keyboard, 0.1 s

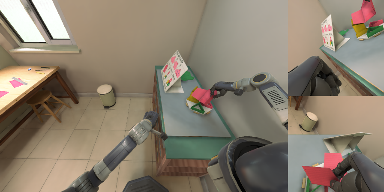R 462 457 470, 0 99 11, -51 -9 86, 0, tips 15 40 123, 23 51 125, 6 52 125, -10 43 56, -22 42 51. L 73 560 339, 21 94 27, -34 33 -88, 0, tips 21 -44 80, 17 -48 125, 6 -43 75, -10 -40 66, -22 -39 59. Base. Camera 675, 0 70 72, 100 0 0

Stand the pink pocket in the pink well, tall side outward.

R> d20 r2 w6 i1 e1 l3
